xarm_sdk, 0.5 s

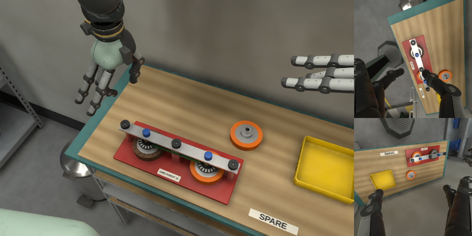R 404 -427 449, 23 33 -91, 27 88 39, 126, tips 0 -76 145, 23 100 132, 0 74 147, -23 100 132. L 516 -16 323, -1 1 -100, 79 -61 -1, 38, tips 0 29 145, 23 -101 131, 0 -27 147, -23 -101 131. Base. Camera 80 -229 838, 57 12 -82, 16 -99 -4
right.set_servo_cartesian([403.9, -426.7, 448.9, 156.9, 6.4, 160.2])
right.set_gripper_position(850)
right.move_thumb(0.0, -75.5, 145.0)
right.move_index(23.0, 99.6, 131.9)
right.move_middle(0.0, 73.6, 146.7)
right.move_ring(-23.0, 99.6, 131.9)
left.set_servo_cartesian([516.3, -15.5, 322.8, -179.5, 0.0, 52.3])
left.set_gripper_position(257)
left.move_thumb(0.0, 28.9, 145.2)
left.move_index(23.0, -100.7, 130.9)
left.move_middle(0.0, -26.9, 146.5)
left.move_ring(-23.0, -100.8, 130.9)
base.move(0.0, 0.0, 0.0)

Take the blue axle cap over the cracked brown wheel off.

right.set_servo_cartesian([395.3, -409.9, 394.3, 151.3, 8.5, 169.3])
right.move_thumb(0.0, -75.3, 145.1)
right.move_index(23.0, 103.8, 127.7)
right.move_ring(-23.0, 103.8, 127.7)
left.set_servo_cartesian([516.4, -15.6, 322.6, -179.5, -0.1, 52.3])
left.move_thumb(0.0, 28.8, 145.2)
left.move_index(23.0, -102.6, 129.1)
left.move_middle(0.0, -26.7, 146.6)
left.move_ring(-23.0, -102.7, 129.1)
base.move(0.1, 0.1, 0.0)
